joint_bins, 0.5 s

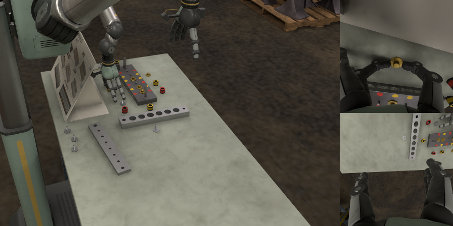R joints -36 138 48 111 -76 35 59, 487 -274 417, 0 0 -100, 0 100 0, 126, tips 0 -75 145, 23 74 147, 0 74 147, -23 74 147. L joints 68 36 -113 117 -64 -33 87, 324 151 1, 1 0 -100, -16 99 0, 23, tips 0 21 129, 23 -102 129, 0 -19 131, -23 -101 131. Torso joints 880. Base. Camera -77 -1306 1008, 36 71 -60, 91 -41 6

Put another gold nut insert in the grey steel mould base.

128 128 128 128 128 128 128 255 128 128 128 128 128 128 128 128 128 128 128 128 128 128 128 128 128 128 128 15 128 132 127 128 133 133 128 128 126 128 135 134 128 128 128 128
